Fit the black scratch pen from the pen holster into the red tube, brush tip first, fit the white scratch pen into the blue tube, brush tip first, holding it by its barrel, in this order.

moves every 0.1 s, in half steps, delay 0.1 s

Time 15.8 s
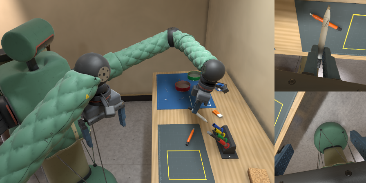C532 R466609366500600500424500435110e386605284 L552650436470595505484500401011e541600557

L530514492500478508500e509500485
L520516497
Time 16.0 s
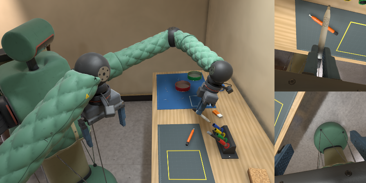C532 R466609366500600500424500434110e386605284 L556651435466594502493500400011e542600556

L510510499
hold
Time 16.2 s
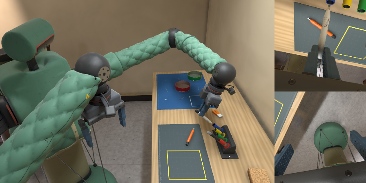C532 R466609366500600500424500434110e386605284 L557653435465594502493500400011e542601556

hold
hold
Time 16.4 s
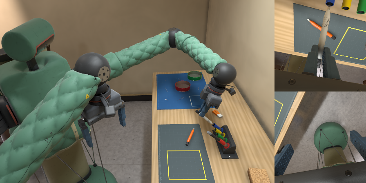C532 R466609366500600500424500434110e386605284 L558653435466594502493500400011e542600555

hold
L500500502
L502504502
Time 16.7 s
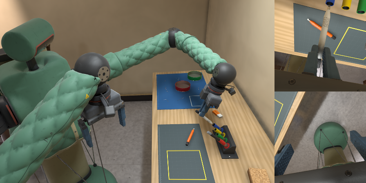C532 R466609366500600500424500434110e386605284 L558653435466594502493500400011e542600555

L504506500500500498500
L504504500
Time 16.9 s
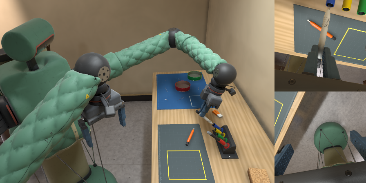C532 R466609366500600500424500434110e386605284 L558654435466594502493500400011e542601555

L504504500
L504504500
